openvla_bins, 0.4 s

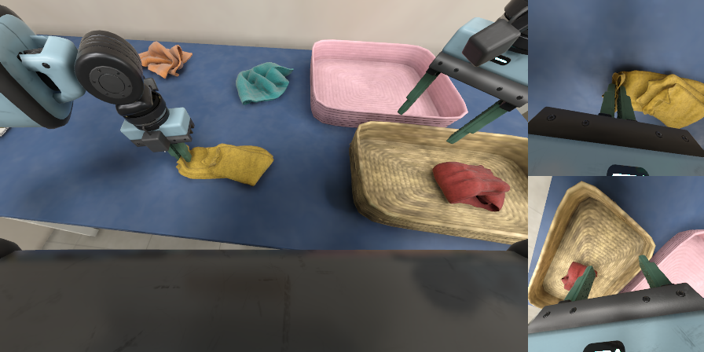R 286 -96 302, -1 48 88, -65 -67 36, 78. L -194 -47 426, 7 48 87, 100 -9 -3, 6. Base. Head 0 61. Camera 375, 0 -48 -88

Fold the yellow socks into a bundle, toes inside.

128 128 128 128 128 128 181 140 117 108 129 112 139 4 128 128 128 128 128
